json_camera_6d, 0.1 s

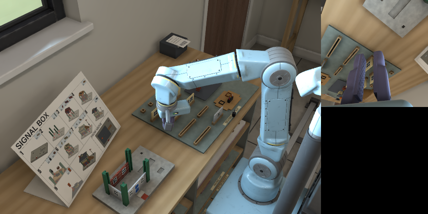R 21 62 1181, 0 73 68, -97 18 -19, 13. Base. Camera 1062, 0 -73 -68
{"arm": {"position": [0.021, 0.062, 1.181], "rotation": [0.259, 0.658, -0.707, -0.966, 0.176, -0.190], "gripper": 0.013}, "base": [0.000, 0.000, 0.000]}

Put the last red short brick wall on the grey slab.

{"arm": {"position": [0.057, 0.028, 1.200], "rotation": [0.113, 0.676, -0.728, -0.994, 0.083, -0.077], "gripper": 0.013}, "base": [0.000, 0.000, 0.000]}
